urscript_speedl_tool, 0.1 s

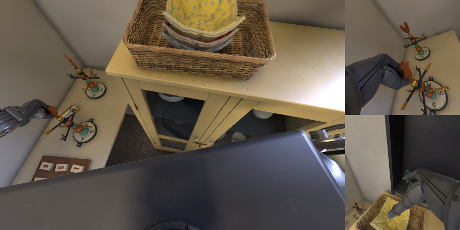R 121 -64 313, -64 74 20, 12 -16 98, 81, tips 13 -10 103, 18 89 104, 3 90 105, -11 90 102, -24 88 86. L -493 508 237, 2 100 8, 41 6 -91, 6, tips 14 -27 105, 18 -47 107, 3 -44 105, -11 -42 102, -23 -41 92. Base. Camera 750, 0 91 42, 100 0 0

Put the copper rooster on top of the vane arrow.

speedl(in_tool([0.000, 0.000, 0.000, 0.00, 0.00, 0.00]), a=5) # right
rq_move(0) # right
set_thumb([0.000, 0.000, 0.000]) # right
set_index([0.000, 0.000, 0.000]) # right
set_middle([0.000, 0.000, 0.000]) # right
set_ring([0.000, 0.000, 0.000]) # right
set_little([0.000, 0.000, 0.000]) # right
speedl(in_tool([-0.004, -0.003, 0.003, 0.00, 0.00, 0.00]), a=5) # left
rq_move(225) # left
set_thumb([0.000, 0.000, 0.000]) # left
set_index([-0.001, -0.015, 0.003]) # left
set_middle([0.000, -0.012, 0.000]) # left
set_ring([0.000, 0.009, -0.010]) # left
set_little([0.000, -0.011, 0.000]) # left
set_base([0.000, 0.000, 0.00])
